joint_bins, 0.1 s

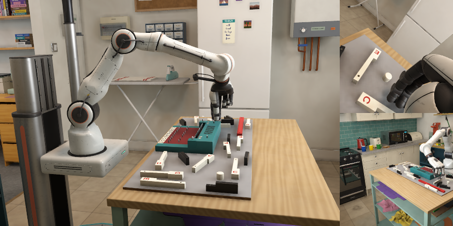R joints -13 28 83 15 83 -122, 606 260 63, -1 0 -100, -12 99 0, 20, tips 21 46 177, 33 87 178, 9 88 178, -14 57 93, -30 56 84. Torso joints 409. Base. Camera 766 -1240 434, -24 94 -22, 97 24 -3

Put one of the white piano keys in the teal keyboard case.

128 129 130 130 125 127 38 128 128 128 128 128 128 128 128 128 128 128 128 128 128 128 128 128 128 128
